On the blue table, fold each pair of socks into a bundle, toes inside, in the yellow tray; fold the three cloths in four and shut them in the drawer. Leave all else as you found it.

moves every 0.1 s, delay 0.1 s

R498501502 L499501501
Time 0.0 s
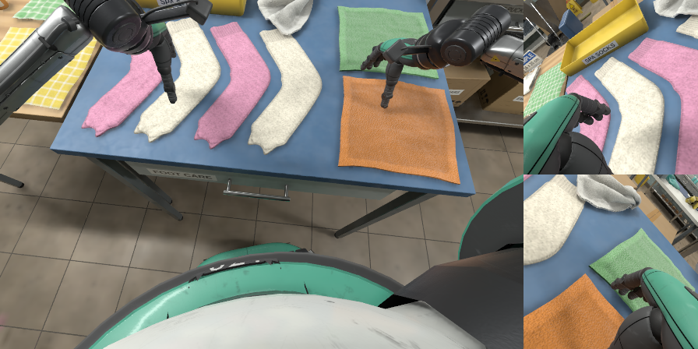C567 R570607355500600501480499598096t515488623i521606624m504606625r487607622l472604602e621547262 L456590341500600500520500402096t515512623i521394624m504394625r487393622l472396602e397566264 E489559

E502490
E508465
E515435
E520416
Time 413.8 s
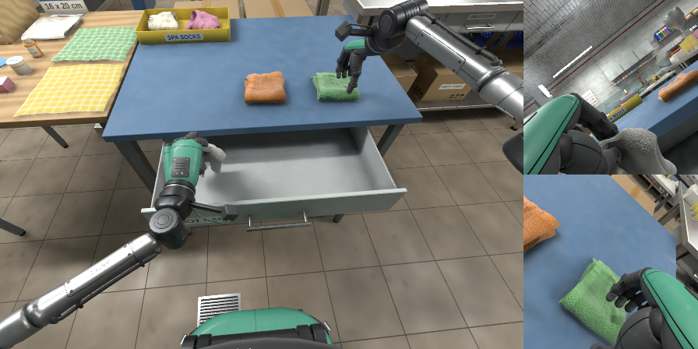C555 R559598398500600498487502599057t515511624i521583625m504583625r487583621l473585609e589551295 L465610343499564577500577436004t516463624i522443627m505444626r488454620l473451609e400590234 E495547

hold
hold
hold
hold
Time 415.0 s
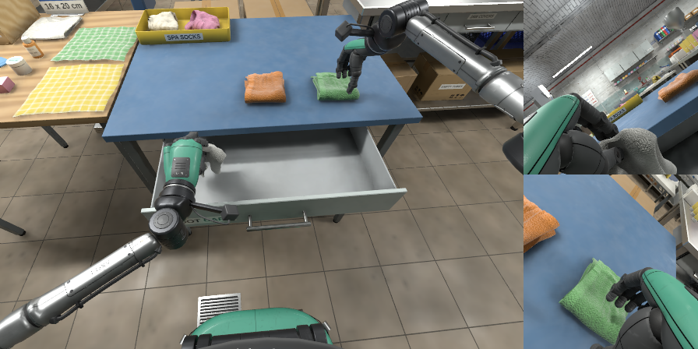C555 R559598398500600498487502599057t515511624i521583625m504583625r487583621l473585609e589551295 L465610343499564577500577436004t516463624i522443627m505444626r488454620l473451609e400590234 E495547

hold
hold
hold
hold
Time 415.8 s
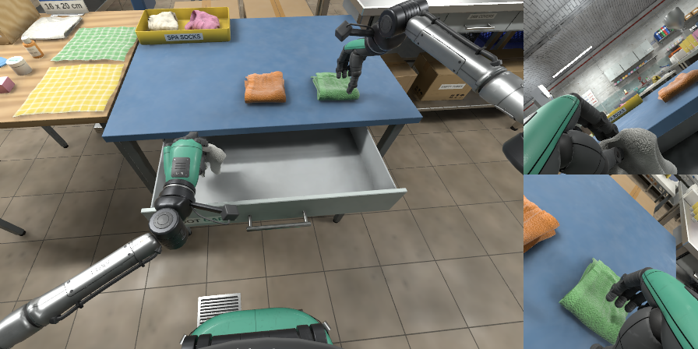C555 R559598398500600498487502599057t515511624i521583625m504583625r487583621l473585609e589551295 L465610343499565576500576435004t516463624i522443627m505444626r488454620l473451609e400589234 E495547

L499499496492501500500
L500499495490500500500
L501499494488500500500t504461479
L501499494486501500500e495493510
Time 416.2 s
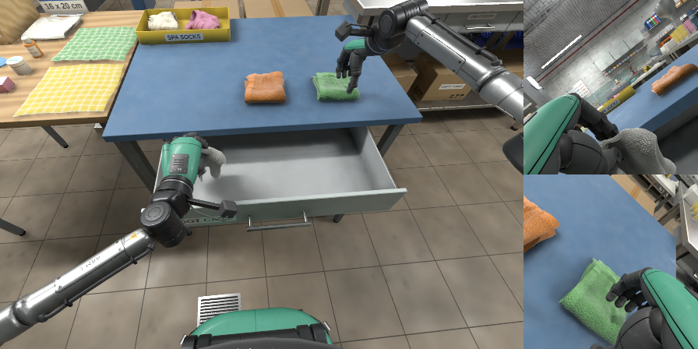C555 R559598398500600498487502599057t515511624i521583625m504583625r487583621l473585609e589551295 L465609339500577564500564423004t516463624i522444627m505444626r488454620l473451609e398588235 E495547

L500499494486501500500e495493511
L500499494486501500500m499514493e497495511
L500500494486500500500e499496511
L500501494486500500500e500496512
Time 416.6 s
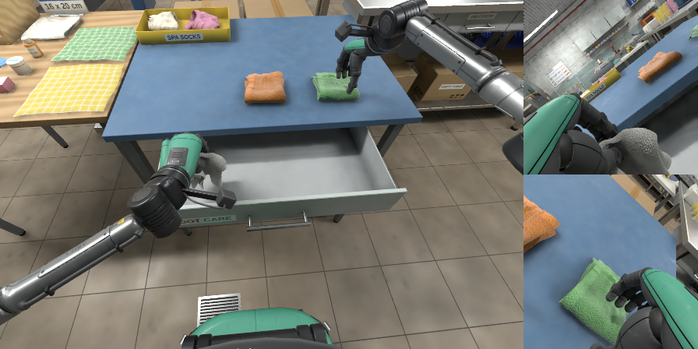C555 R559598398500600498487502599057t515511624i521583625m504583625r487583621l473585609e589551295 L466609336501588547499547412003t516463624i522444627m502445626r488455620l473451609e395585240 E495547

L500501494486501500500i497527488e501497512
L500502494486501501500
L500503495486501501500
L500504495486501500500t505460479
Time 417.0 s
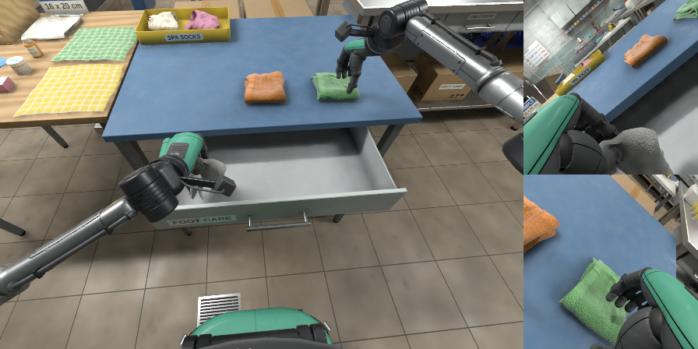C555 R559598398500600498487502599057t515511624i521583625m504583625r487583621l473585609e589551295 L466610332500596529497529404003t515463624i521444627m502446625r488455620l473451609e396583244 E495547

L500504496488500500500r500501500
L500504496490500500500
L499503498492500500500
L499502499494500500500r500501499
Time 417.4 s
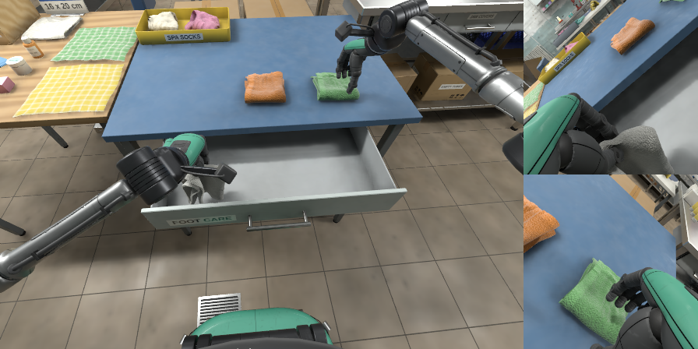C555 R559598398500600498487502599057t515511624i521583625m504583625r487583621l473585609e589551295 L467611330501599515497515401003t515463625i521444627m502446625r488456620l473451609e397583247 E495547

hold
hold
hold
hold
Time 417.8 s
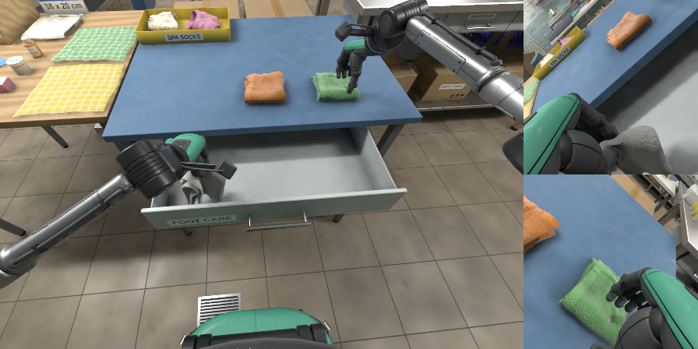C555 R559598398500600498487502599057t515511624i521583625m504583625r487583621l473585609e589551295 L467611330500599514497514401003t515463625i521444627m502446625r488456619l473451609e397583248 E495547

hold
hold
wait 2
L499504501499500500500
L498506501
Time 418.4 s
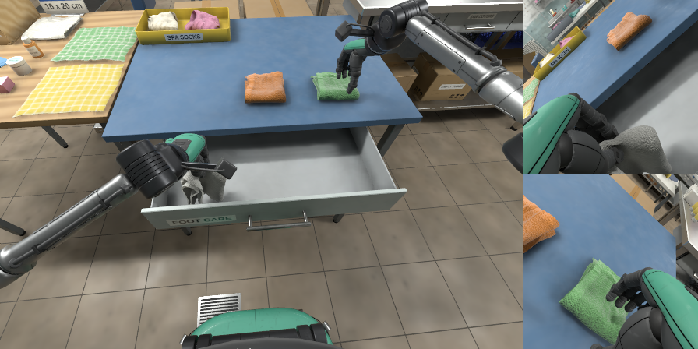C555 R559598398500600498487502599057t515511624i521583625m504583625r487583621l473585609e589551295 L467612330500599513497513401003t515463625i521444627m502446625r488456619l473451609e397583248 E495547

L499509501498500500500
L499511501498500500500
L499513502497500500500
L499514504496500500500
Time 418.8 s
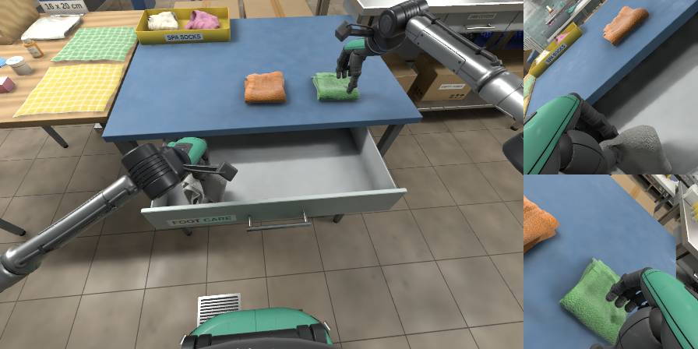C555 R559598398500600498487502599057t515511624i521583625m504583625r487583621l473585609e589551295 L467616330500600510497510401003t515463625i521444627m502446625r488456619l473451609e398584248 E495547

L499513508495500500500
L498510511494500500500
L498508513494499500500
L498508513495499500500
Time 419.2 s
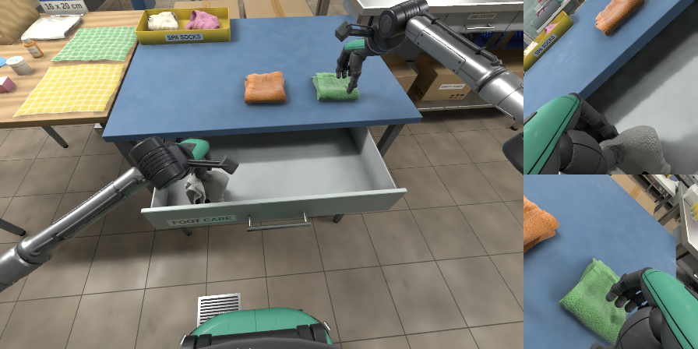C555 R559598398500600498487502599057t515511624i521583625m504583625r487583621l473585609e589551295 L466620334500600503498503400003t515464625i521444627m502446625r488456619l473451609e401584251 E495547

L499508513495499500500
L499509513495499500500
L499509512495499500500
L498510511495499500500
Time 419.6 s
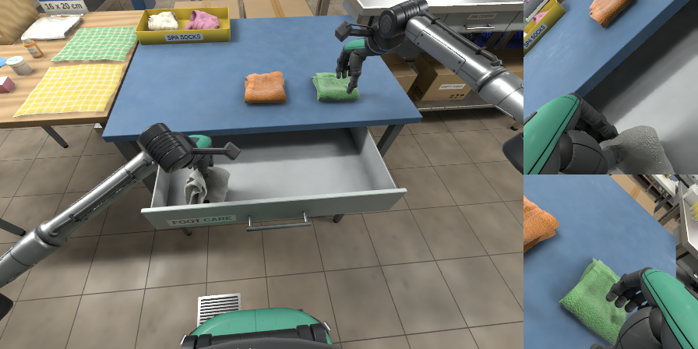C555 R559598398500600498487502599057t515511624i521583625m504583625r487583621l473585609e589551295 L466624339500600494499494400003t515464625i521444627m502446625r488456619l473451609e405585256 E495547

L498510511496499500500
L498511511496499500500
L499512510496499500500e508498511
L499512510496500500500
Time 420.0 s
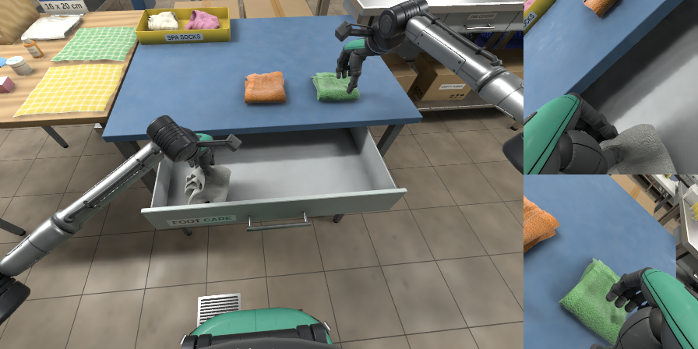C555 R559598398500600498487502599057t515511624i521583625m504583625r487583621l473585609e589551295 L466629343500599488500488401003t515464625i521444627m502446625r488456619l473451609e408585260 E495547

L498512510496500500500
L498512509496500500500
L498513509496500500500
L499513509496500500500
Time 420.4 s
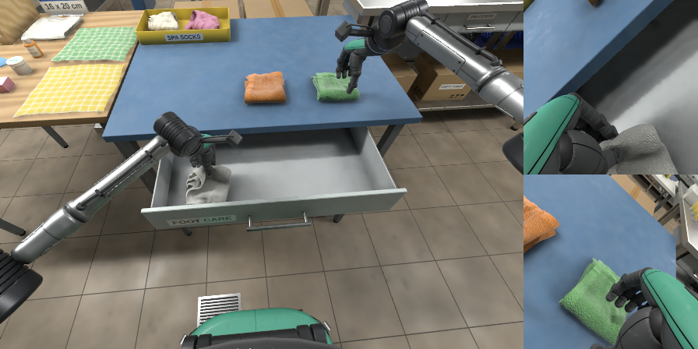C555 R559598398500600498487502599057t515511624i521583625m504583625r487583621l473585609e589551295 L466634346500598482500482402003t515464625i521444627m502447625r488456619l473451609e411584263 E495547

L499513508496500500500
L499513507496500500500
L498512506497500500500
L499510506498500500500
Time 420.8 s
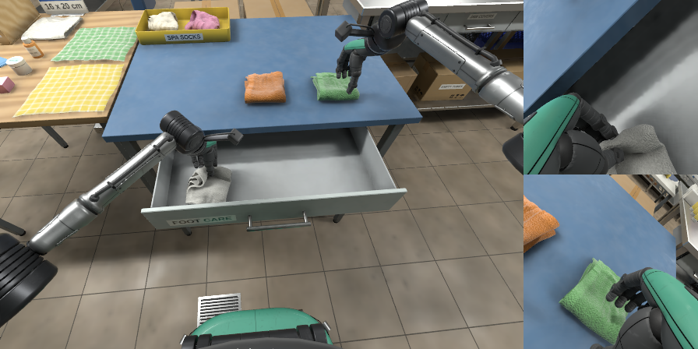C555 R559598398500600498487502599057t515511624i521583625m504583625r487583621l473585609e589551295 L465638349500597477500477403003t515464625i521444627m502447625r488456619l473451609e415584266 E495547

L499508504498500500500
L499506503
hold
hold
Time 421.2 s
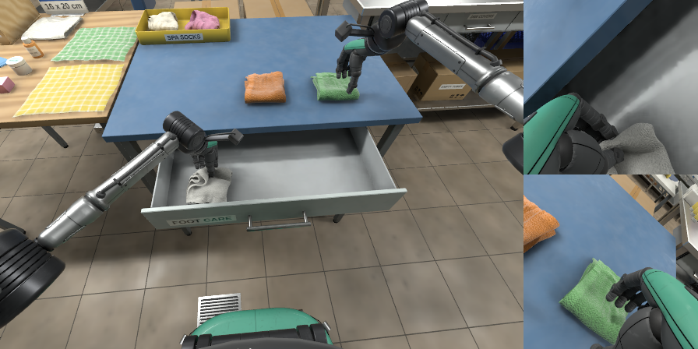C555 R559598398500600498487502599057t515511624i521583625m504583625r487583621l473585609e589551295 L465640350500597476500476403003t515464625i521444627m502447625r488456619l473451609e416584267 E495547

hold
hold
hold
hold
hold
L499501500
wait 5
Lt505461480i498526488m503511495
L499501502501500500500t503474489i499514494m502503498r499492502l499494501
L499501503503500500500t500499498i500494499m501490500r499483503l498486501
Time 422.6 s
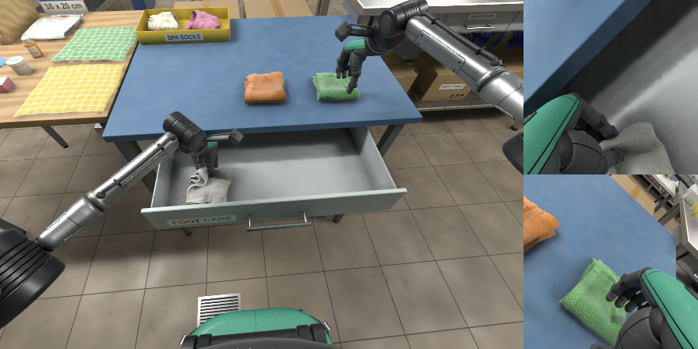C555 R559598398500600498487502599057t515511624i521583625m504583625r487583621l473585609e589551295 L465640349500597476500476403003t516464625i521444627m503446625r488456619l473451610e416584267 E495547

L499501503504500500500t499515500i500485499m501482500r499475502l499479500
L499501504504500500500t500517500i500482499m501486499r500483501l501481499
L498501504504499500500t500517500i500487498m501489499r501490500l501489499
L497501504505499499500t500506500i500496499m500496500r501494500l501495499
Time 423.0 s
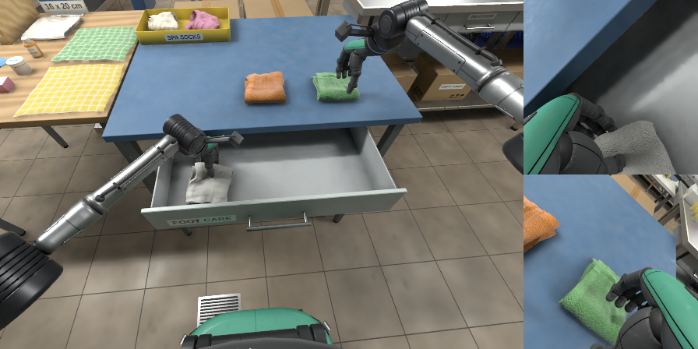C555 R559598398500600498487502599057t515511624i521583625m504583625r487583621l473585609e589551295 L465640351500598483500483402037t515479624i521426626m504428625r487431622l472427610e415585266 E495547

L497500504505500499500t500501500i500501500m500499501
L497500504505500500500t500498500i500502500
L498499504505500500500m500501500
L498499503505500500500i500501500
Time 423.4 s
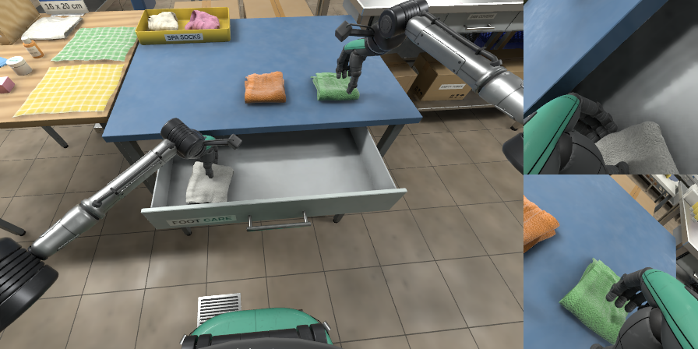C555 R559598398500600498487502599057t515511624i521583625m504583625r487583621l473585609e589551295 L464640353500599489501489401038t515480624i521427625m504427626r488427622l472425609e414586264 E495547

L498498503505500500500
L498498503504500500500
L498498502504500500500
hold
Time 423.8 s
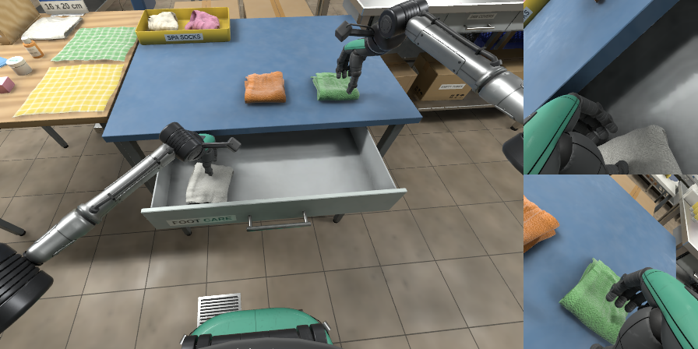C555 R559598398500600498487502599057t515511624i521583625m504583625r487583621l473585609e589551295 L464638354500600497501497400037t515479624i521427625m504427625r488427622l472425609e412586262 E495547

hold
hold
L499490498505500500500
L500479495509500500500
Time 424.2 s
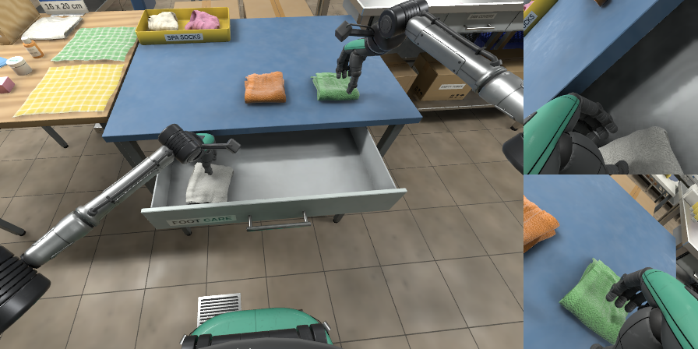C555 R559598398500600498487502599057t515511624i521583625m504583625r487583621l473585609e589551295 L464638354500600499501499400037t515479624i521427625m504427625r488427622l472425609e411586261 E495547

L500475493508500499500
L500475493506500499500
L500475493505500500500e490496497
L501475494504500500500
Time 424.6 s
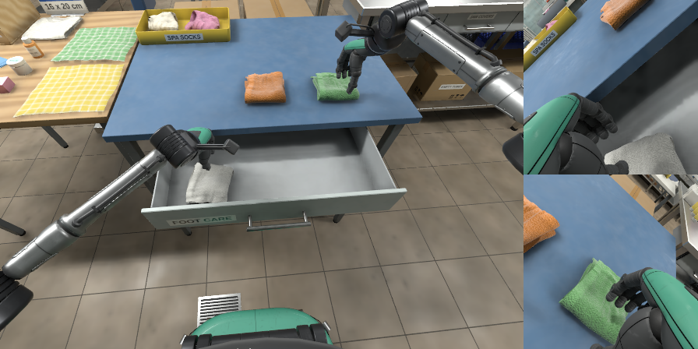C555 R559598398500600498487502599057t515511624i521583625m504583625r487583621l473585609e589551295 L464625351500599512501512401037t515479624i521427625m504427625r488427622l472425609e406585257 E495547

L501475496
L501474498501500500500
L503475501500501500500
L505476503
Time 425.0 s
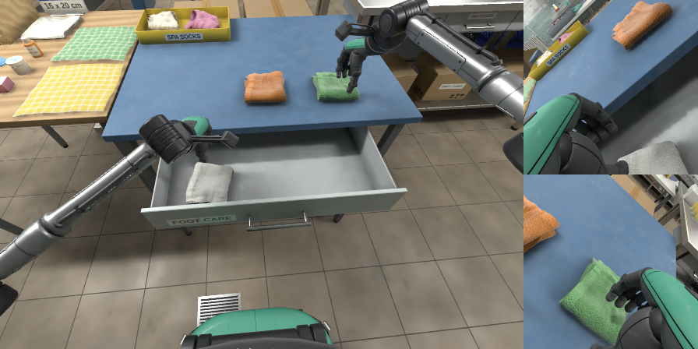C555 R559598398500600498487502599057t515511624i521583625m504583625r487583621l473585609e589551295 L465615349500599514500514401037t515479624i521428625m504427625r488427622l472425609e405583259 E495547

L506479505
L505482505500501500500
L504488504
L503492504
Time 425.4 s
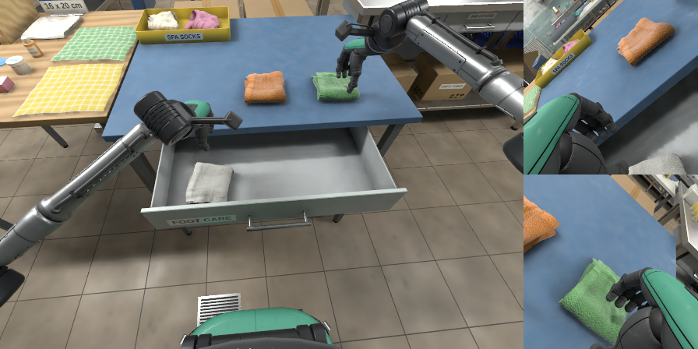C555 R559598398500600498487502599057t515511624i521583625m504583625r487583621l473585609e589551295 L468605351500599514499514401037t515479624i521428625m504427625r488427622l472425609e407582262 E495547

hold
L499500501
hold
L499501501
R499501501
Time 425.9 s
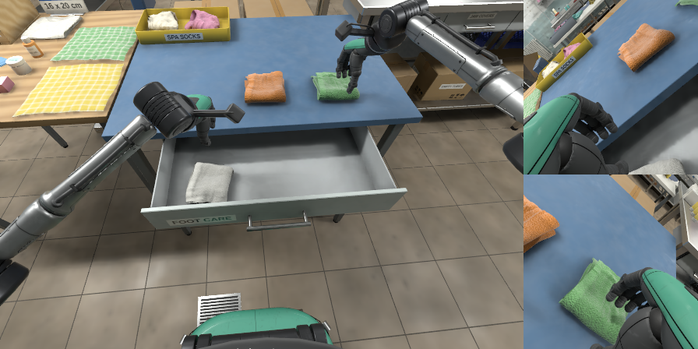C555 R559598398500600498487502599057t515511624i521583625m504583625r487583621l473585609e589551295 L468604352500599514499514401037t515479624i521428625m504427625r488427622l472425609e407582263 E495547

R499503501
R498506501
R498509501
R498512501
R498514501e501501498
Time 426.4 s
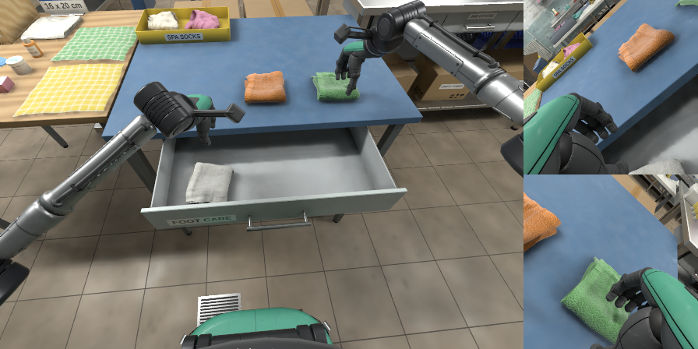C555 R559601398500600498487502599057t515511624i521583625m504583625r487583621l473585609e588552295 L468604352500599514499514401037t515479624i521428625m504427625r488427622l472425609e407582263 E495547

R498516501e501502498
R498515501500499500500
R498517500
R499513501
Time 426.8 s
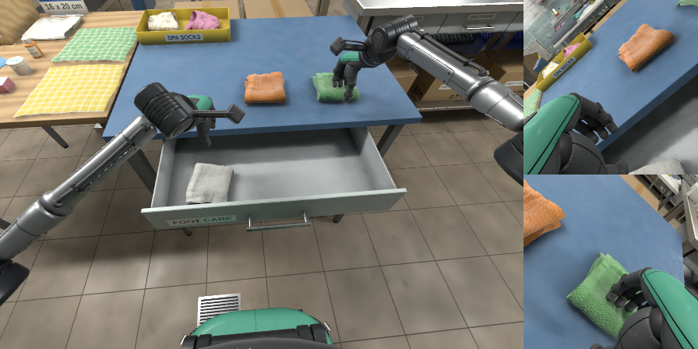C555 R558607398500600498486502599057t515511624i521583625m504583625r487583621l473585609e587554295 L468604352500599514499514401037t515479624i521427625m504427625r488427622l472425609e407582263 E495547

R498511501
R498508501
R498507501
hold
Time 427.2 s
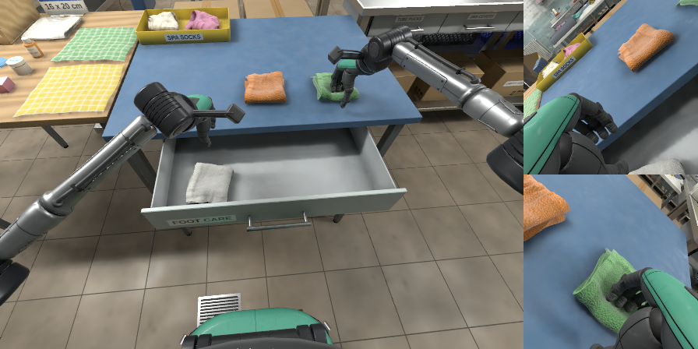C555 R558611398500600499486501599057t515511624i521582625m504582625r487583621l473585609e586555295 L468604352500599514499514401037t515479624i521428625m504427625r488427622l472425609e407582263 E495547

R499505500
R499505500499499499500
Ri499500500
hold
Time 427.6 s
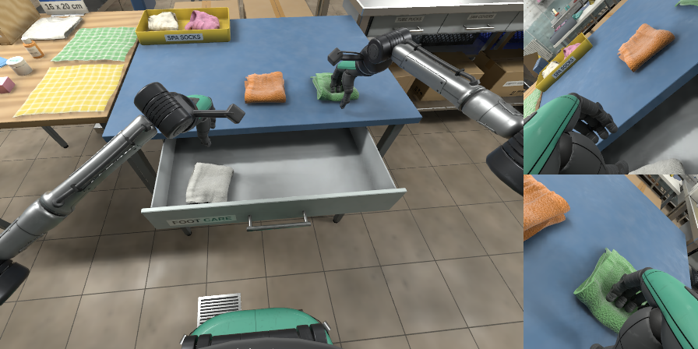C555 R558611398500600499486501599056t515511624i521582625m504582625r487583621l473585609e586555295 L468604352500599514499514401037t515479624i521428625m504427625r488427622l472425609e407582264 E495547

hold
R499505497i500501500
R499505493
R498505488
R498505484
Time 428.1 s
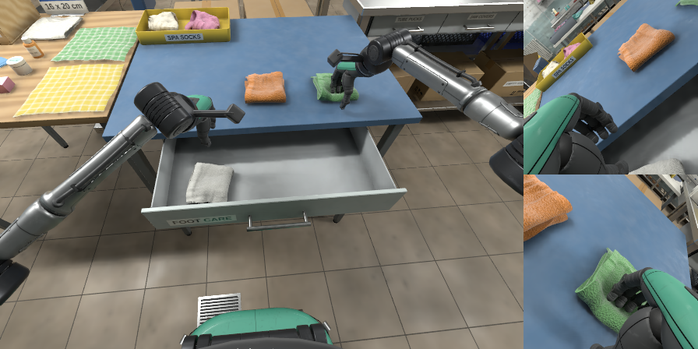C555 R558611396501600500486500599058t515511624i520584625m504583625r487583621l473585609e589555293 L468604352500599514499514401037t515479624i521428625m504427625r488427622l472425609e407582263 E495547

R498505480499500500500i501498500r500500501
R498505479m501499501
R498506478501500501500
R498507478504500501500i500497500
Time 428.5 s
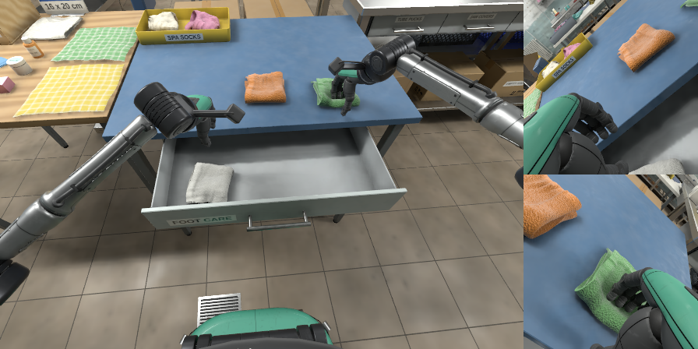C555 R557611388500600501486499599058t515511624i521584625m504583626r487583622l473585609e597557287 L468604352500599514499514401037t515479624i521427625m504427625r488427622l472425609e407582263 E495547

R500508480508500501500i500497501
R500510483510500502500m500499500r500500499
R500510486511500502500
R500510489512500502500i500497500m500498500
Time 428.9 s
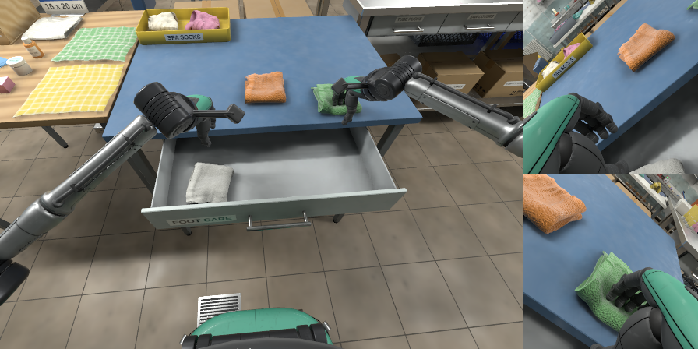C555 R557612381498599516486484598058t515511624i521583626m504583626r488584622l473585609e606559278 L468604352500599514499514401037t515479624i521427625m504427625r488427622l472425609e407582263 E495547

R500511491512500502500r500499500
R500511491512500502500e512505481
R500510491513500502500i500496499m500498499
R500510492513500502500m500497499
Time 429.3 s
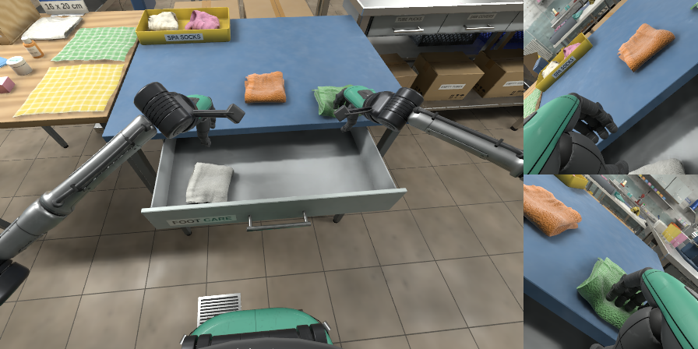C555 R557614378495593535487464592058t515511624i521583626m504584626r488584622l473585609e610561270 L468604352500599514499514401037t515479624i521428625m504427625r488427622l472425609e407582263 E495547

R500510492512500502500
R500510492512500502500r500498500
R499510493513500502500
R499510493513500502500i499497500
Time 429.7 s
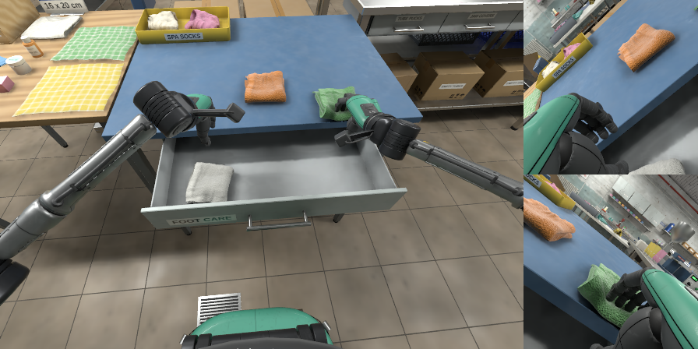C555 R558616375492583556488444582057t515511624i521583625m504583625r488583622l473585609e611569261 L468604352500599514499514401037t515479624i521427625m504427625r488427622l472425609e407582263 E495547

R499509493513500502500
R500509493513500502500
R500509494512500502500m500497500e485527474
R500508494510500501500
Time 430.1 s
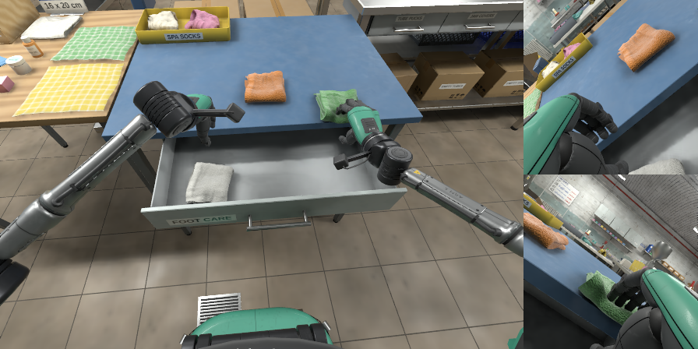C555 R558617373490572569490430571057t515511624i521583625m504583625r488583622l473585609e606581251 L468604352500599514499514401037t515479624i521428625m504427625r488427622l472425609e407582263 E495547

R500507495507500501500i500496501m500497501
R500506497504501501500
hold
R499504500500500500500i500494500
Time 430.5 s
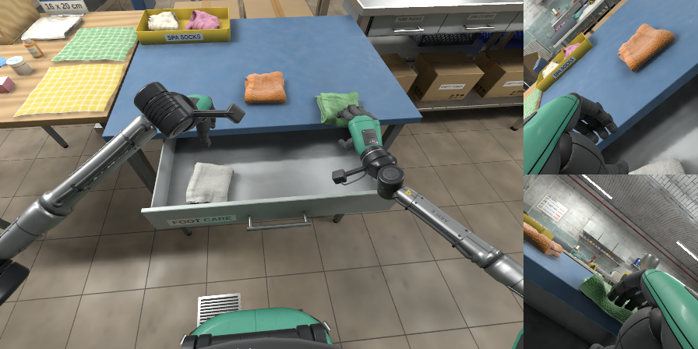C555 R558618372489564576491423564058t515511624i521584626m504583626r488583622l473585609e602586247 L468604352500599514499514401037t515479624i521428625m504427625r488427622l472425609e407582263 E495547

Rm500496499
Ri501494499
Rt500503500i500500499m500495499r500497500l500497500
Rt500505501i500502500m500494500r500495500l500495500
R499503501t500505500i500502500m500498500r500495500
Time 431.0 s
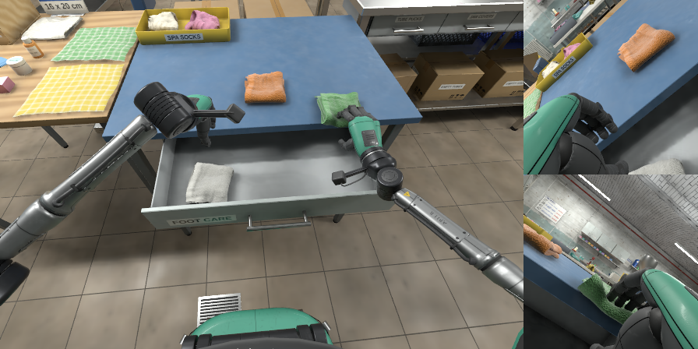C555 R558618371489564576491423563056t515512624i521584625m504582625r488582622l473583609e601586247 L468604352500599514499514401037t515479624i521427625m504427625r488427622l472425609e407582263 E495547

R499501502t500505500i500501500m500499500r500495500l500496500
R499501502t500504500r500495500l500495500
R499500503t499504500r500495500
R499499503t499503500r500495500l500495500
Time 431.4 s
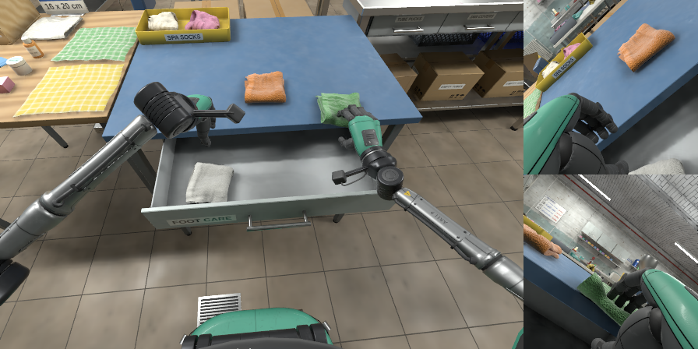C555 R558618372489564576491423563051t516518624i521586625m504582626r487579622l473577609e602586247 L468604352500599514499514401037t515479624i521428625m504427625r488427622l472425609e407582263 E495547

R498499503t500503500r500494500l500495500
R498499502t500503500r500494500l500495500
R499499502t500503500r500494499l500495500
R499499502t500503500r500494499l500495500
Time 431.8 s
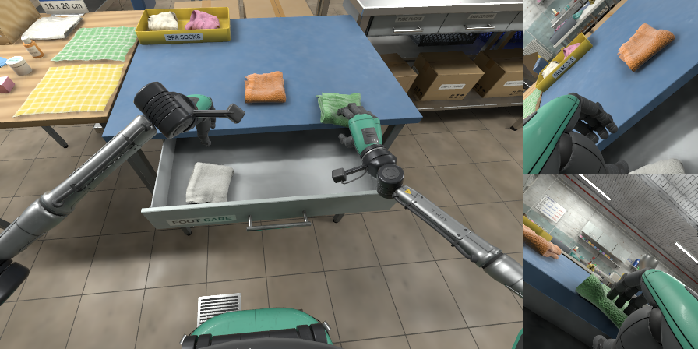C555 R558617372489564576491423564046t515522624i521585625m504581625r487574622l473571609e602585247 L468604352500599514499514401037t515479624i521428625m504427625r488427622l472425609e407582263 E495547

R499498503t500503500r500494499l500495500
R499498503t500503500r500494500l500495500
R499498502t500503500r500495500l500495500
R498498502t500503500r500494500l500495500
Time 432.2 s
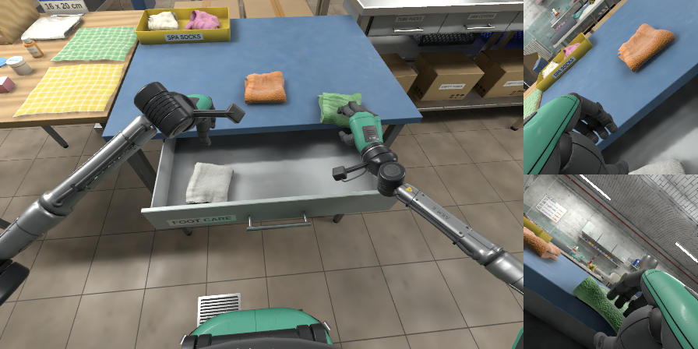C555 R558616373489564576491424564043t515525624i521585625m504581626r487569622l473565609e602585248 L468604352500599514499514401037t515479624i521428625m504427625r488427622l472425609e407582263 E495547

R498498502t500504500r500494500l500495500
R499498503r500494499l500495500
R499498503t500504500r500493499l500494500
R499498502t500503500r500493499l500494500
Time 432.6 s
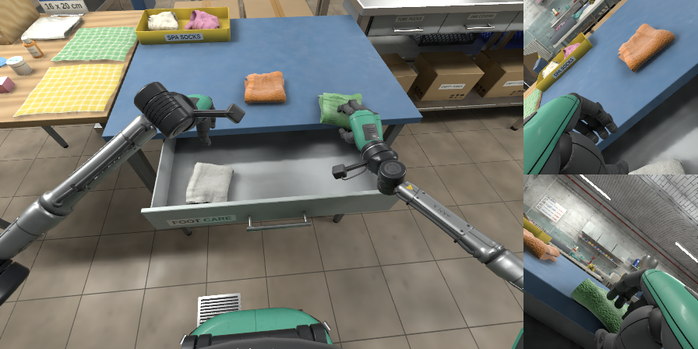C555 R558615373489564576491424564039t515530624i521585625m504581626r487563622l472558609e603584249 L468604352500599514499514401037t515479624i521428625m504427625r488427622l472425609e407582263 E495547

Rt500503500l500494500
Rt500503500r501494500l500494500
Rt500504500r501494500l500495500
Rr501494500
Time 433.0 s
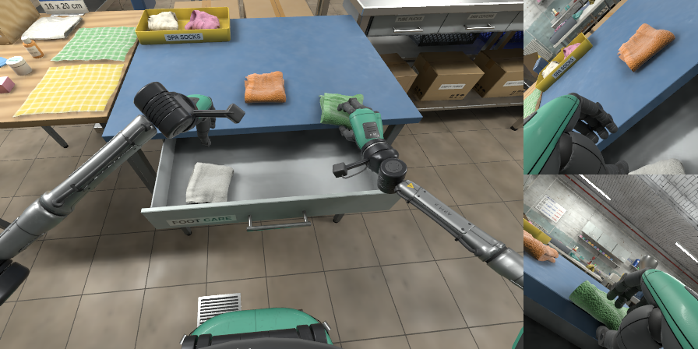C555 R558614373489564576491423564035t516533624i521585625m504581626r487558622l472550610e603584249 L468604352500599514499514401037t515479624i521427625m504427625r488427622l472425609e407582263 E495547

Rt499504500r500493499
Rt499504500r500492499
Rt500504500r500497499
Rt500505500
